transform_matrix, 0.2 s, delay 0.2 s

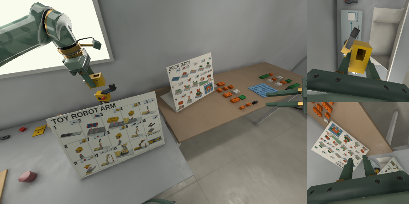R 477 -422 301, 57 40 -72, -82 18 -55, 27. L 553 290 307, 9 -8 -99, -96 -28 -6, 38. Base. Head 3 46. Camera 183 4 568, 70 3 -72, 5 -100 0
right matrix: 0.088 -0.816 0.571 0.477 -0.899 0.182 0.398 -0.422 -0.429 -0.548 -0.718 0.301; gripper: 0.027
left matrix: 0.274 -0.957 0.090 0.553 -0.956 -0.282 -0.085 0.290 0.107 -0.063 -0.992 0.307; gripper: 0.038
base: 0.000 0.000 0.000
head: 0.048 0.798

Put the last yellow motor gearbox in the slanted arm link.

right matrix: 0.088 -0.816 0.571 0.477 -0.899 0.182 0.399 -0.422 -0.430 -0.548 -0.718 0.302
left matrix: -0.005 -1.000 -0.002 0.569 -1.000 0.005 0.031 0.262 -0.030 0.002 -1.000 0.310; gripper: 0.000
